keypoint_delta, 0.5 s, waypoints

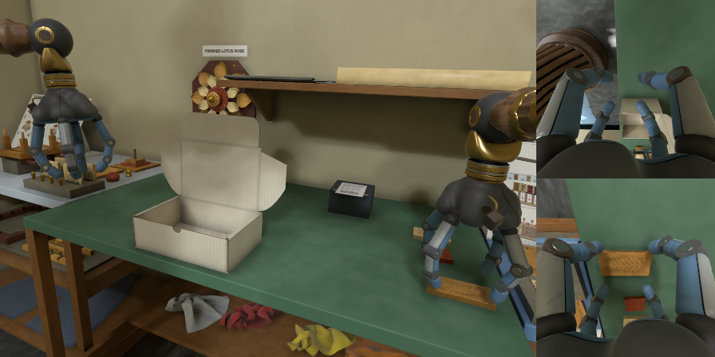R 371 316 534, -1 100 0, -37 0 93, 110, tips 0 -65 179, 65 0 179, 0 65 179, -64 0 179. L -432 205 742, 13 99 -6, -37 10 92, 68, tips 0 44 179, 43 0 179, 0 -44 179, -43 0 178. Base. Camera 360, 1 27 96, 100 -4 0

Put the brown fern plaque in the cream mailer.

R501530499505500498499500506t500500500i500500500m500500500r500500500 L500500500502500496498500504i500500500m500500500r500500500 B500500500
